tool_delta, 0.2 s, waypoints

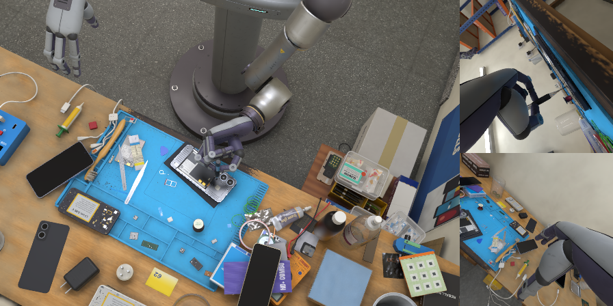R -258 879 591, 0 100 0, -28 0 -96, 106, tips 16 -12 136, 28 115 137, 6 116 138, -18 116 134. L 39 1065 370, -10 6 -99, 99 5 -10, 0, tips 17 -40 113, 24 -61 114, 6 -32 78, -11 -28 71. Camera 1154, 6 93 37, 100 -7 0

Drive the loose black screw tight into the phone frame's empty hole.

R500500500 L502499500514501501501t500491492i499508496m500500501r500500500
